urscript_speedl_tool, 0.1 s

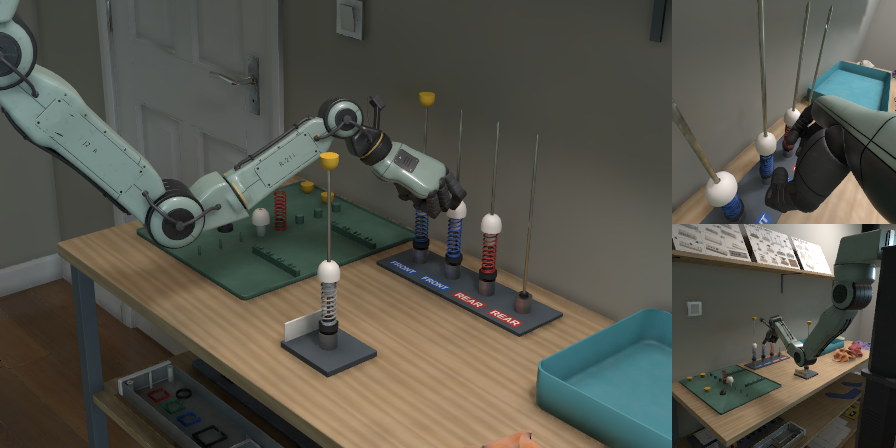R 188 779 1862, 28 86 43, 85 -1 -53, 23, tips 22 27 129, 22 86 130, 8 52 90, -13 48 79. Base. Camera 947, 0 40 92, 100 -1 0

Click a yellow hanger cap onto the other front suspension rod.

speedl(in_tool([0.089, -0.219, -0.003, 0.00, 0.00, 0.00]), a=5)
rq_move(202)
set_thumb([0.000, 0.000, 0.000])
set_index([0.000, 0.000, 0.000])
set_middle([0.000, 0.000, 0.000])
set_ring([0.000, 0.000, 0.000])
set_base([0.000, 0.000, 0.00])
